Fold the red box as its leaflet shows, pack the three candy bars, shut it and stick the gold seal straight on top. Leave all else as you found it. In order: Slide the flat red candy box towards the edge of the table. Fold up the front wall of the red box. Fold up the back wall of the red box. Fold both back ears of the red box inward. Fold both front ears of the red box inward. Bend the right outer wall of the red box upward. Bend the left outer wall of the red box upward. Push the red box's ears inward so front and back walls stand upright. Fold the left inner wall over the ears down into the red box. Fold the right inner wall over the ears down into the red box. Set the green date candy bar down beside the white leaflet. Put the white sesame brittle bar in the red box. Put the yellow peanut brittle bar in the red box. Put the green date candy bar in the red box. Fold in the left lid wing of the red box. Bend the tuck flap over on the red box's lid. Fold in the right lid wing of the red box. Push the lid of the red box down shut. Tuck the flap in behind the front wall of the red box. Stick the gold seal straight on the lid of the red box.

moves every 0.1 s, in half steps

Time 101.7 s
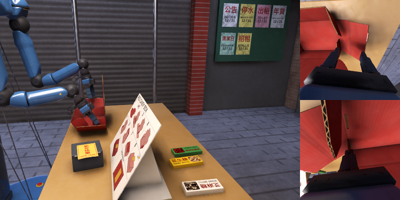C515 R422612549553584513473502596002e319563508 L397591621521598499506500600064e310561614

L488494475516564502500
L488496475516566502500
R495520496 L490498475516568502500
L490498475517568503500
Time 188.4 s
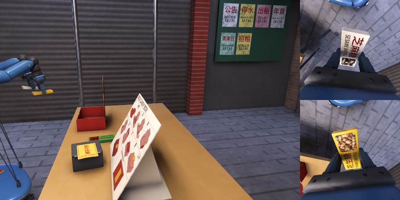C515 R299590646513598512432500574054e259552569 L259589685513598512432500574055e182552646

B490493502
B493495501
B496497500
B499498499
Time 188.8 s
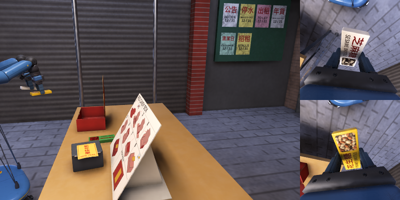C515 R298590643513598512432500573054e258552565 L258589682513598512432500574055e181552642

B503494493
B509485484
B515475473
B521466463
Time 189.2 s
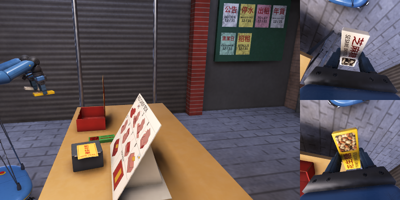C515 R309589635514598511437501577054e264552561 L271589677514598511437501578055e190552641

B525459455
B528452449
B529448444
B531445440
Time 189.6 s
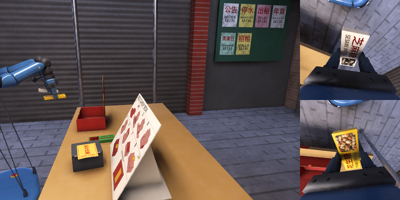C515 R340590609515598508450500587054e281552545 L310590657515599508450500587055e220552635

B531444438
B531444439
B530446441
B529449444
